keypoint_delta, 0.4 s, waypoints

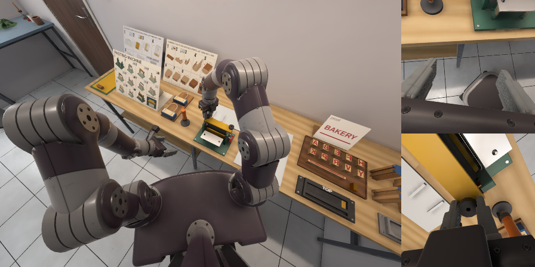R 41 613 481, 0 100 -1, -83 -1 -55, 27. L -165 627 297, 44 79 43, 71 -1 -70, 94. Base. Camera 758, 0 86 51, 100 0 0

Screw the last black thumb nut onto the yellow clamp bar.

R499501500505499513500500487 L500500500500500500500500500 B500500500
